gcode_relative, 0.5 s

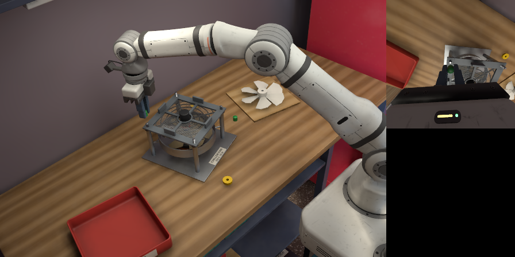R 655 324 191, 0 0 -100, 49 -87 -1, 15. Camera -188 773 941, 60 -44 -66, -66 -75 -9

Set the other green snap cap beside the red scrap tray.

G91 G1 X-21.3 Y15.3 Z14.6 A-0.4 B-0.2 C1.3 S0.4
